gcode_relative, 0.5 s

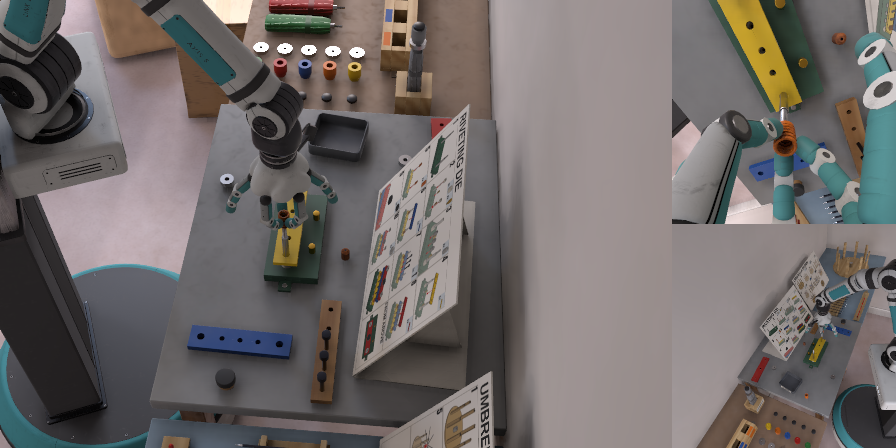R 400 -283 163, 0 0 -100, -20 -98 0, 16, tips 0 -15 146, 89 -29 145, 10 13 147, -9 12 146, -88 -29 145. Base. Camera 191 -1216 1346, 19 59 -79, 95 -31 0

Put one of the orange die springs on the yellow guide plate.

G91 G1 X0.2 Y1.1 Z-27.8 A0.0 B0.0 C0.0 S0.4
